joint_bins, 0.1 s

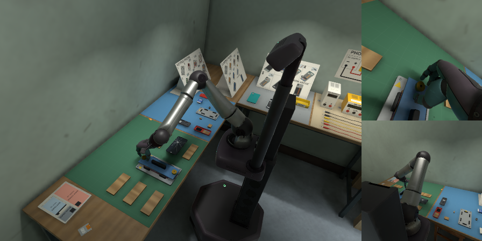R joints -3 51 55 99 89 -64 -69, 515 293 47, 0 1 -100, 98 -22 0, 22, tips 15 21 124, 15 73 125, 6 43 73, -10 41 63, -21 38 58. Torso joints 609. Base. Camera 15 1042 1012, 29 -73 -62, -91 -40 5

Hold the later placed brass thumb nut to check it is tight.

129 126 130 128 131 127 126 57 128 128 128 128 128 128 128 128 128 128 128 128 128 128 129 128 128 128 128
